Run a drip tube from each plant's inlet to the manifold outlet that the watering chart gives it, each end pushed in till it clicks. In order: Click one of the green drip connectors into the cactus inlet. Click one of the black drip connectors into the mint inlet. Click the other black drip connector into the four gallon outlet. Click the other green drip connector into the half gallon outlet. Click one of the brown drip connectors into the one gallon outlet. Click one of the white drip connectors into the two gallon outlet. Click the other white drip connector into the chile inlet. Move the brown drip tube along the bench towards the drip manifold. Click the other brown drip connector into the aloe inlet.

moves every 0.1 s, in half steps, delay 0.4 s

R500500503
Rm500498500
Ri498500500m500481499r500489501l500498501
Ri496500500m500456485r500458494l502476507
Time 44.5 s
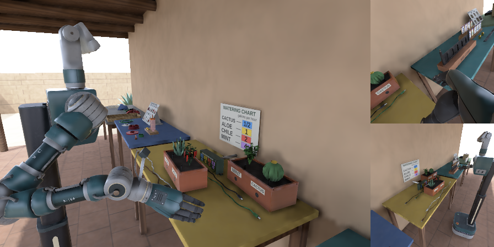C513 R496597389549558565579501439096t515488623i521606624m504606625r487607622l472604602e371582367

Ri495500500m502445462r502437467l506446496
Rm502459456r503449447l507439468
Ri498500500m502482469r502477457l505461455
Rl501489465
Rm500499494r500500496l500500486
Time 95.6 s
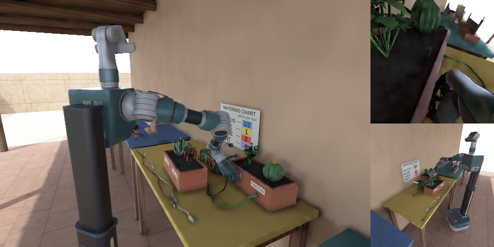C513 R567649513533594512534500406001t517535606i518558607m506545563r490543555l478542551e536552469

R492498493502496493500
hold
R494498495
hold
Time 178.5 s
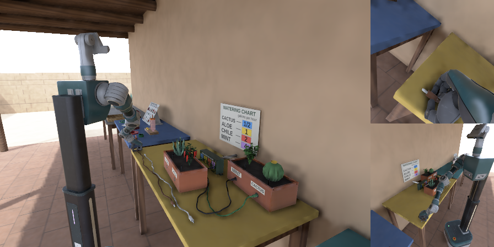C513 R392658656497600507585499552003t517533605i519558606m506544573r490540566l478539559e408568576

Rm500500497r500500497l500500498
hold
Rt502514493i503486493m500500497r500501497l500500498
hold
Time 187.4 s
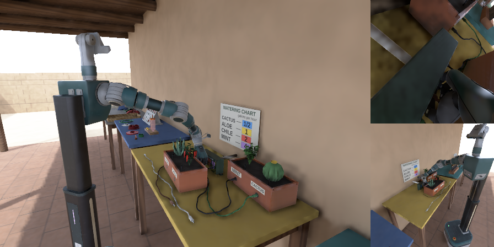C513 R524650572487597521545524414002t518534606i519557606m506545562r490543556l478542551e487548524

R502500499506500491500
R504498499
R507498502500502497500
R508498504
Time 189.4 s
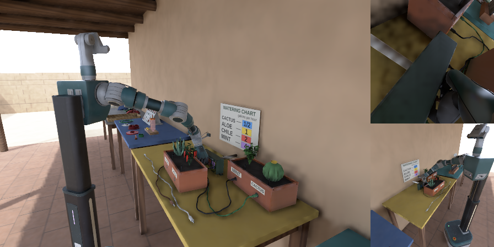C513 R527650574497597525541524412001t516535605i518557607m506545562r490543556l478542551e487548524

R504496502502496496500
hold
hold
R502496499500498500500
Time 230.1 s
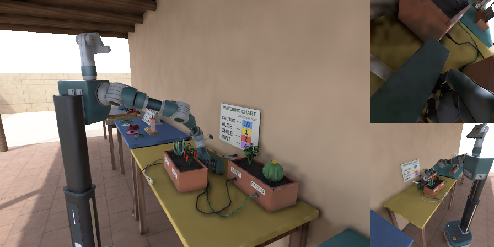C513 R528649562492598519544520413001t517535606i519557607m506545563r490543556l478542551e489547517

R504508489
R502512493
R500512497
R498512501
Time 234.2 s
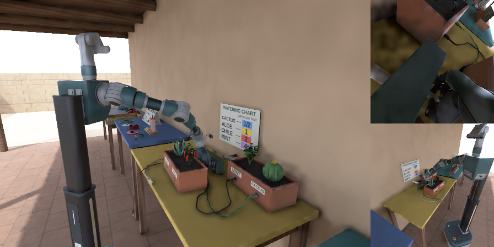C513 R529649561495598520544520413001t518535606i519557608m506545563r490543556l478542551e490546514

R505502494
R503506498
R500506503
R500500503
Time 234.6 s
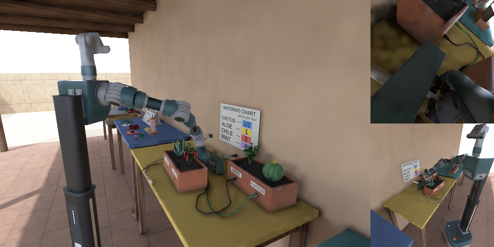C513 R529647561495598521544521413001t517535606i519557608m506545563r490543556l478542551e490545514

R501494502
R501492502
hold
hold
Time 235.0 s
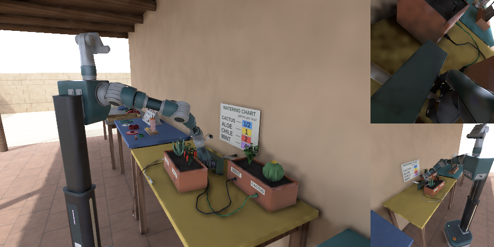C513 R529649561495598521544521413001t516535606i519557608m506545563r489543556l478542551e490546514

hold
R497496500
R494496499
R496496498
R499498498
R502504499
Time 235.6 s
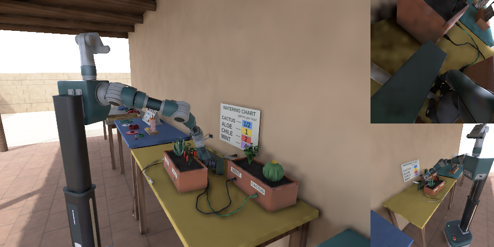C513 R529648561495598521544521413001t516535606i519557608m506545563r490543556l478542551e490546514

R500508497
R502502496t505516492i503484490
R502494493
R502488493
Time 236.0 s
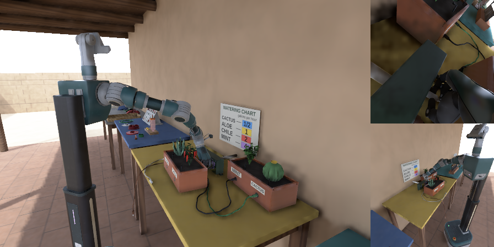C513 R529648561496598521544521413001t517535606i519557608m506545563r490543556l478542551e490545513

R502484499
R498486504
R496488508
R497496510
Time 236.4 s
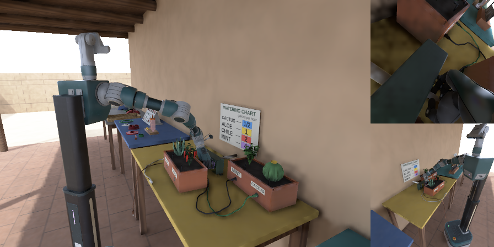C513 R529649561495598521545521413001t517534606i519557607m506545563r490543556l478542551e490546514

R497502510
R499508506
R500510503
R503510498
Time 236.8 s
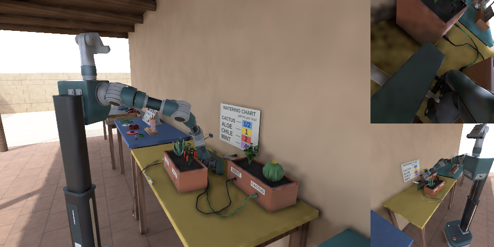C513 R529647561495598521544521413002t519534606i519557608m506545563r490543556l478542551e490545513

R505508494
R507500490
R506494491
R505490496
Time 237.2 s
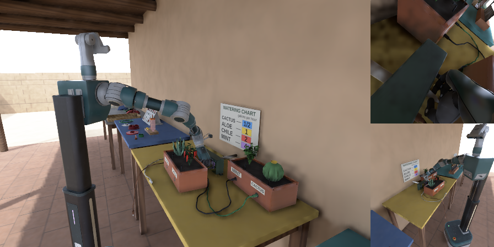C513 R529648562496598521544521413002t519534606i519557607m506545563r490543556l478542551e490546514

R502490503t502517491
R502492506
hold
hold
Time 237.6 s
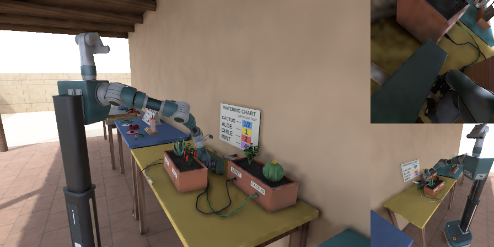C513 R529649561496598521545521413002t518534606i519556607m506545563r489543556l478542551e490546514

R496494501
R488494497
R485496494
R483498490
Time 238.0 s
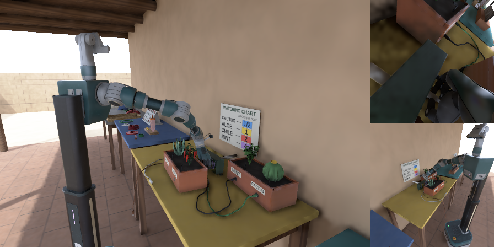C513 R529648561495598521544521413002t518534606i518557608m506545563r490543556l478542551e490546514

hold
hold
hold
hold
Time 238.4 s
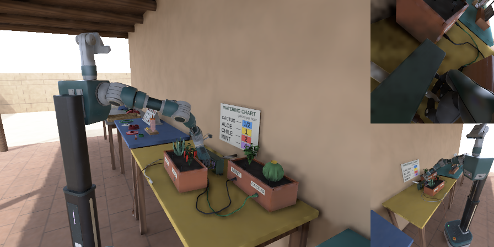C513 R528648561496598521544521413002t518534606i519557608m506545563r490543556l478542551e490545513

R498508497500500503500
R500516493498500504500
R500514493
Rt501518490
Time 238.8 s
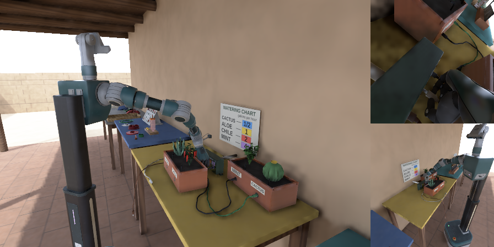C513 R527648560496598521544521413002t518534606i519557608m506545563r490543556l478542551e490545512

hold
hold
R502498499
R506498501
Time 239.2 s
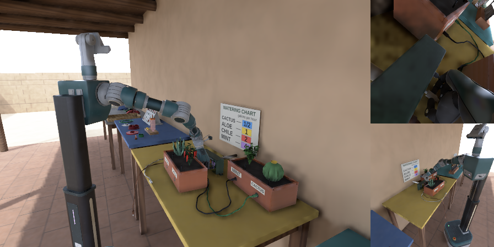C513 R527650559494598520544521413002t518534606i519557608m506545563r490543556l478542551e490546513

R508498504
R508500504
R506504501
R503506498
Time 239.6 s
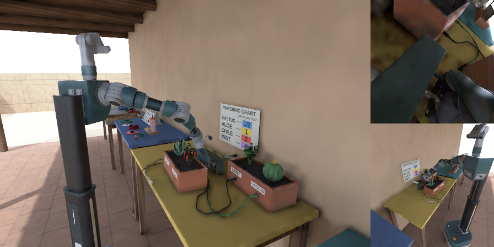C513 R528650559494598520544520413001t518534606i519557608m506545563r490543556l478542551e490546513

R503502500
R501498504
R502492503
R504488499
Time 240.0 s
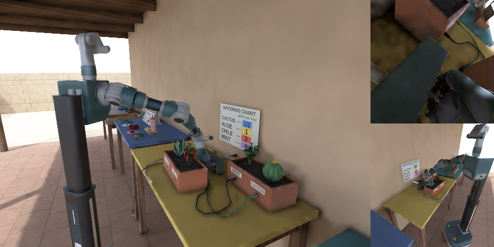C513 R529651560494598520544520412001t518534606i519557608m506545563r490543556l478542551e489547515

R505494494
R506504491
R502510493
R502510499
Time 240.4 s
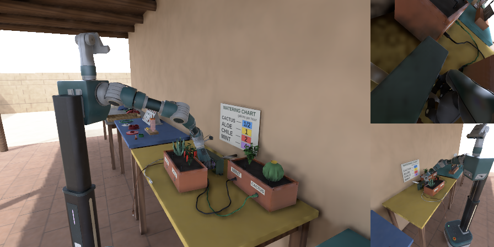C513 R529650560494598519543520412001t518534606i518557608m506545563r490543556l478542551e489547515

R502506499
R503500498
R503498498
hold
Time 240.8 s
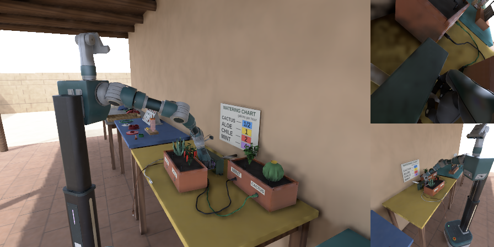C513 R529650560494598520544520412001t518534606i519556608m506545563r490543556l478542551e489547515

hold
R499500496
R495500494
hold
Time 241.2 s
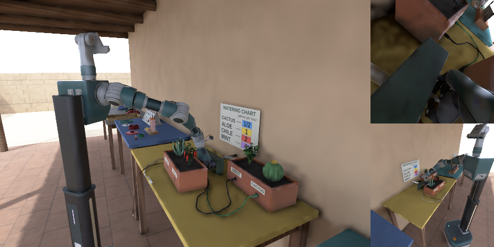C513 R529650560495598519543520412001t517534606i519556608m506545563r490543556l478542551e489547515

R499502496
R501506494
R502510493
R503508490
